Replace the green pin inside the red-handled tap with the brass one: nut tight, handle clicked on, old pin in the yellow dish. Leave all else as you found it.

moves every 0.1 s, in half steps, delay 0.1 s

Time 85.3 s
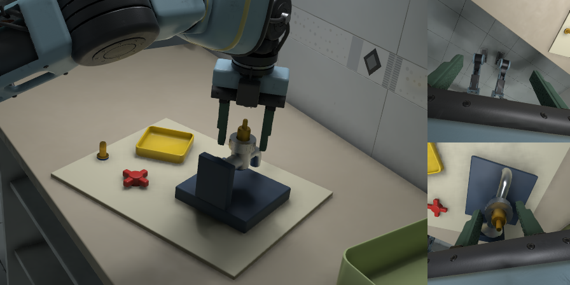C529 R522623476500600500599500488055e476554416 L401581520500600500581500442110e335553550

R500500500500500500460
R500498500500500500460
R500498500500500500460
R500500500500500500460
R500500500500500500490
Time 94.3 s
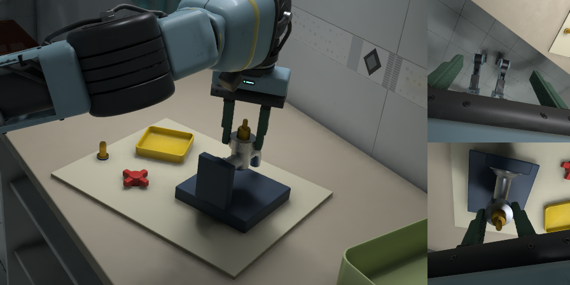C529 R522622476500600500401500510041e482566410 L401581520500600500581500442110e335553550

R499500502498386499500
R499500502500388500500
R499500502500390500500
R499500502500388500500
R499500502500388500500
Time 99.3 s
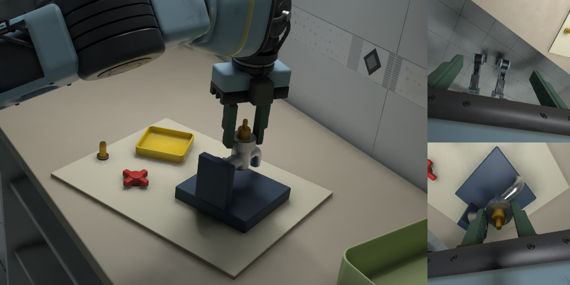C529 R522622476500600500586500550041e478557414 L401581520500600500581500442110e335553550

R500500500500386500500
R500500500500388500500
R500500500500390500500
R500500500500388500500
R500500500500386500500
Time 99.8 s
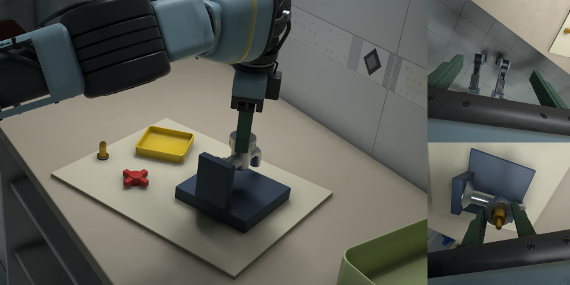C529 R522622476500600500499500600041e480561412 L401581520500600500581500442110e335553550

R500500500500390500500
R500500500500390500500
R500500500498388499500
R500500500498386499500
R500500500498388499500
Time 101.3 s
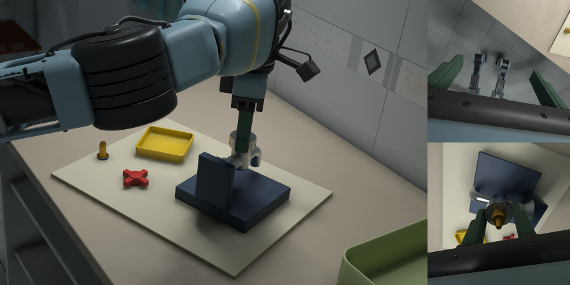C529 R522622476500600500501500400041e483569410 L401581520500600500581500442110e335553550

R500500500500396500510
R500500500500436500508
R500500500500490500500
R500500500500548500500
R500500500500590500500
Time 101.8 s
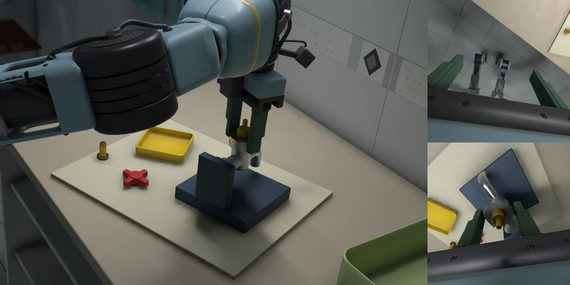C529 R522622476500600500550500413049e483570410 L401581520500600500581500442110e335553550

R500500500500608500500
R499500502500608500500e498498499
R500500500500608500500
R500500500500610500500
R500500500500610500500
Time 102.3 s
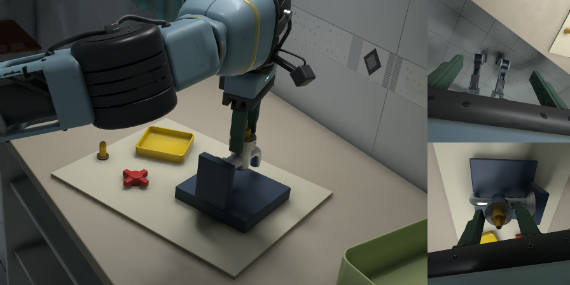C529 R522622476500600500455500411049e483569410 L401581520500600500581500442110e335553550

R500500500500608500500
R500500500500610500500
R500500500500610500500
R500500500500610500500
R500500500500610500500
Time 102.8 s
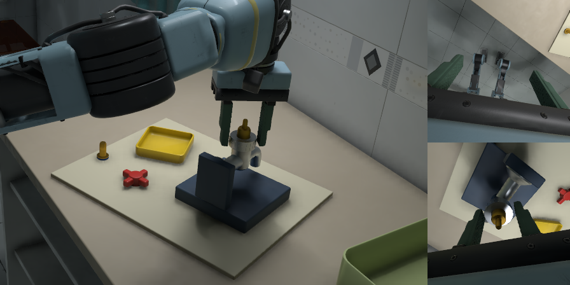C529 R522622476500600500400500493049e482566410 L401581520500600500581500442110e335553550

R500500500500610500500
R500500500500608500500
R500500500500610500500
R500500500500610500500
R500498500500608500500e497494501
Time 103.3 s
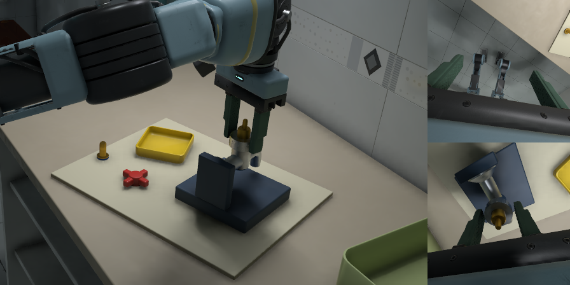C529 R522622476500600500442500582049e481563411 L401581520500600500581500442110e335553550

R500500500500604500460
R501502498500568500460
R500500500500530500460
R500500500500508500490
R500500500501500498490
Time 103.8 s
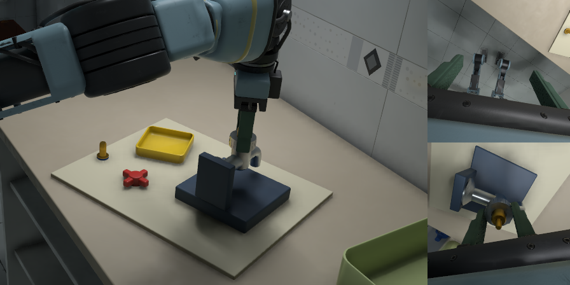C529 R522622476500600500502500600040e480561412 L401581520500600500581500442110e335553550

R500500500501500498490
hold
hold
hold
R500500500502452501500
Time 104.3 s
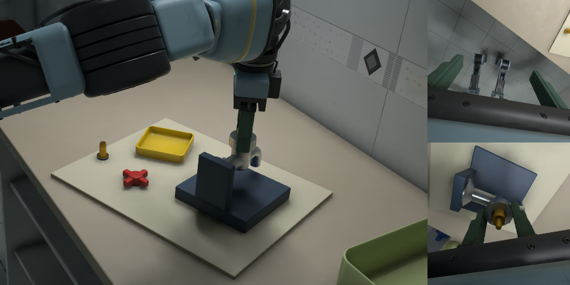C529 R522622476500600500502500600040e480561412 L401581520500600500581500442110e335553550

R500500500500406500500
R500500500500390500500
R500500500500388500500
R500500500499388502500
R500500500499388502500
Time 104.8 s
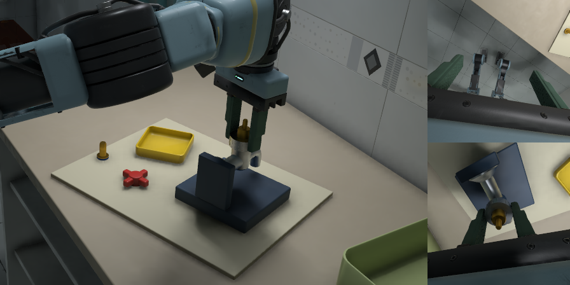C529 R522622476500600500425500566040e481564411 L401581520500600500581500442110e335553550

R500500500500388500500
R499500502500386500500
R499500502500388500500
R499500502500388500500
R500500500500388500500
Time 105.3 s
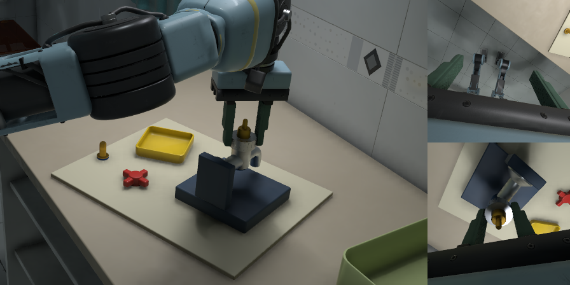C529 R522622476500600500405500468040e482566410 L401581520500600500581500442110e335553550

R500500500500388500500
R500500500500388500500
R499500502500388500500
R499500502498388499500
R499500502498390499500
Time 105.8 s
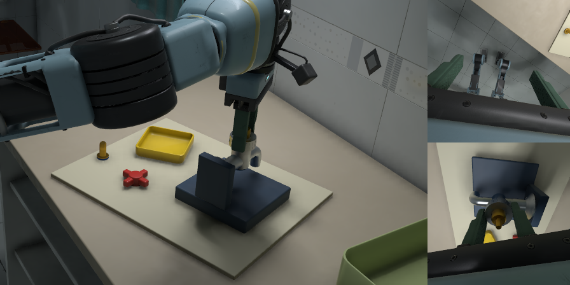C529 R522622476500600500480500402040e483569410 L401581520500600500581500442110e335553550

R500500500500388500500
R500500500499394502500
R500500500498436499500
R500500500500478500500
R500500500500496500500
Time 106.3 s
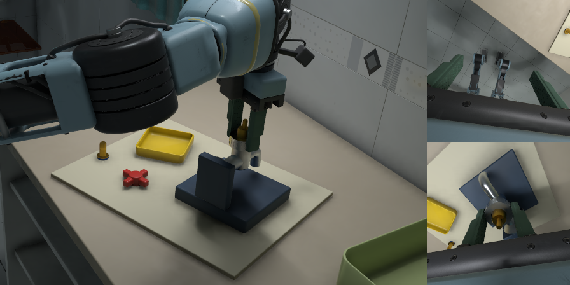C529 R522622476500600500557500418040e483570410 L401581520500600500581500442110e335553550

hold
R500500500500500500512
hold
hold
hold
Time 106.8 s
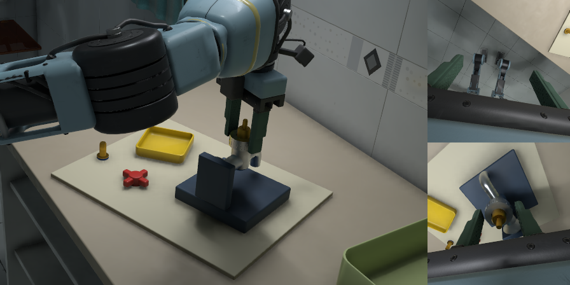C529 R522622476500600500558500418052e483570410 L401581520500600500581500442110e335553550

R500498500
R500484500
R500472500
R500476500
hold
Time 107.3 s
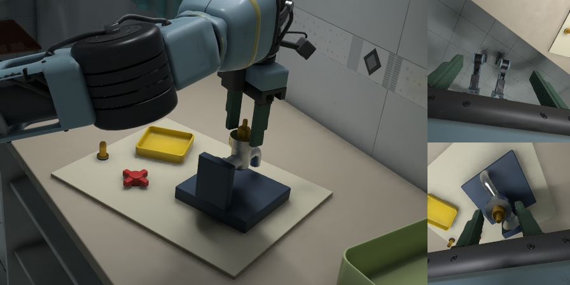C529 R522618476500600500558500418052e483569410 L401581520500600500581500442110e335553550

hold
R499500502500500500460
R499500502500500500460
R500500500500500500460
R500500500500500500472
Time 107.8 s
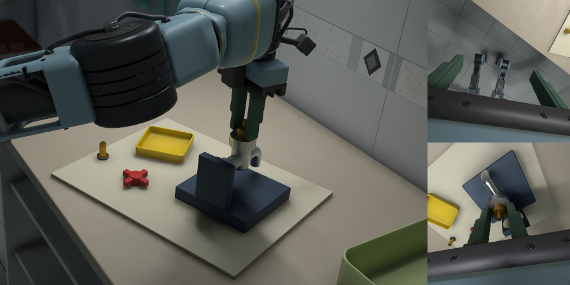C529 R522617476500600500558500418021e483568410 L401581520500600500581500442110e335553550

hold
hold
hold
R500492500
R500484500
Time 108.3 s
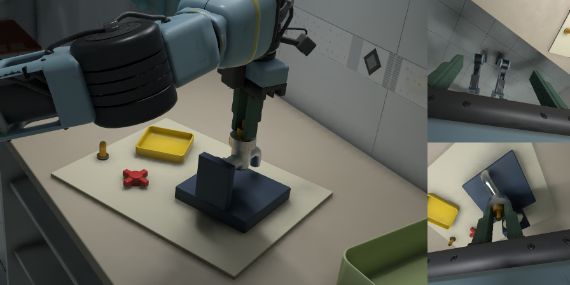C529 R522617476500600500558500418019e483568410 L401581520500600500581500442110e335553550

R500486500
hold
hold
hold
R500472500
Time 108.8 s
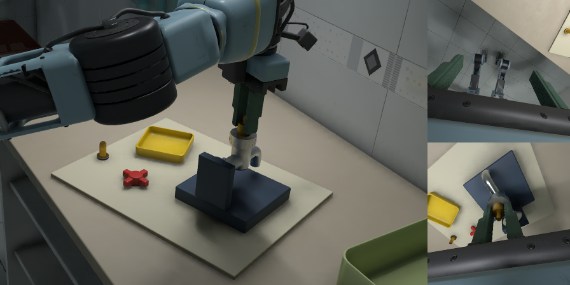C529 R522615476500600500558500418019e482568410 L401581520500600500581500442110e335553550

R496446498e496488505
R477438489
R453450477
R431476464
R416506457
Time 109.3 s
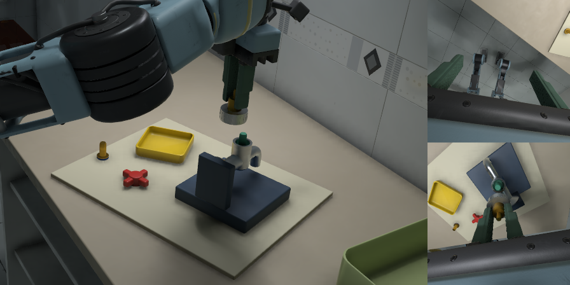C529 R515603473501600500558500418019e481565407 L401581520500600500581500442110e335553550

R416536457
R422558459
R434578466
R448590474
R464598482
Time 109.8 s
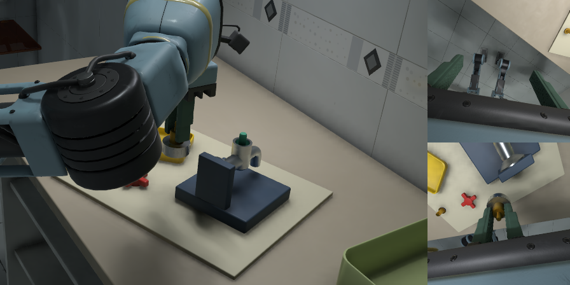C529 R495617463501600500558499418019e480573389 L401581520500600500581500442110e335553550

R475598488
R486586493
R493570496
R498548499
R500528500
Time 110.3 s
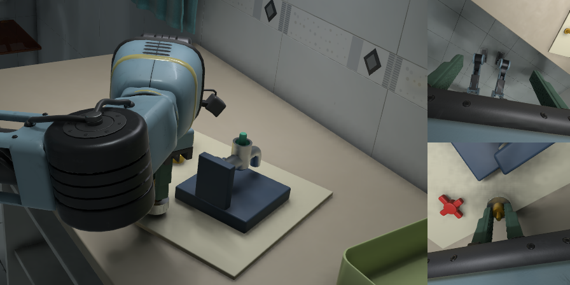C529 R490640460500600500558500418019e481582384 L401581520500600500581500442110e335553550

R500512500
hold
hold
R501506498499500502514
hold
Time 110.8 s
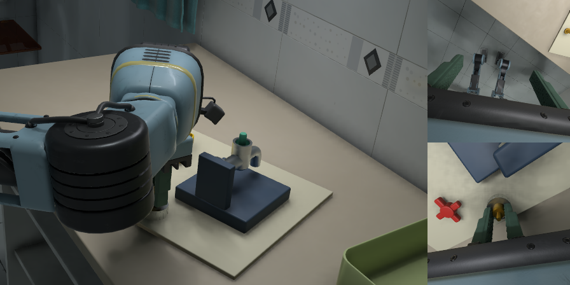C529 R490641460500600500558500418019e481582384 L401581520500600500581500442110e335553550

R500504500
hold
R500492500
R500466500
R504440502501500498508e499494502
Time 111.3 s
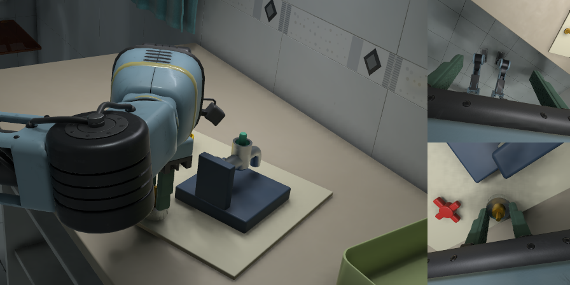C529 R490641460500600500558500418034e481583384 L401581520500600500581500442110e335553550

R513432509
R527438513
R544440524
R557444530
R566446533
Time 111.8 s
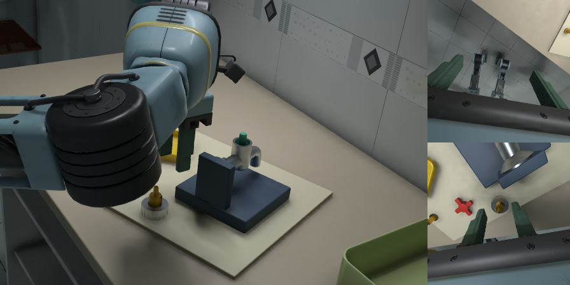C529 R498624464500600500558500418042e481577388 L401581520500600500581500442110e335553550

R570450534
R571454537
R571460537
R564472533
R554482526
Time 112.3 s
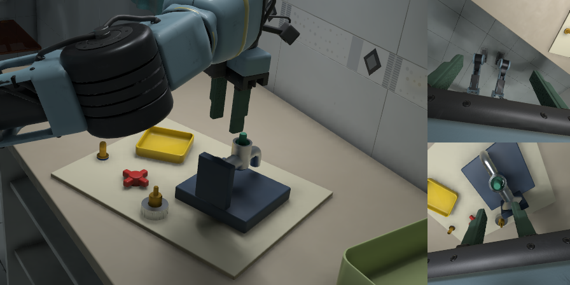C529 R516611473500600500558500418042e482567403 L401581520500600500581500442110e335553550

R532492516
hold
hold
hold
R501512498500500500490
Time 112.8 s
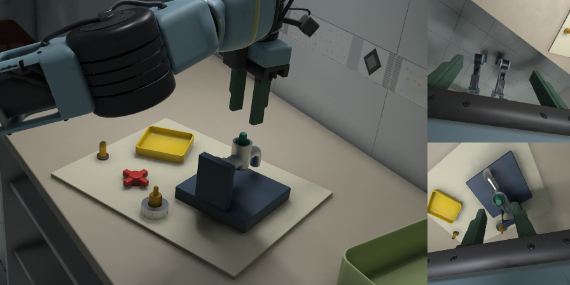C529 R522610476500600500558500418042e482566411 L401581520500600500581500442110e335553550

R501524498
R501536498
R500540500
R500536500
R500528500
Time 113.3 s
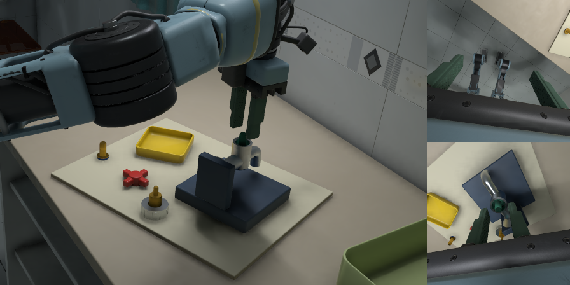C529 R522617476500600500558500418032e483568410 L401581520500600500581500442110e335553550

R500516500
hold
hold
R500498500500500500468
hold
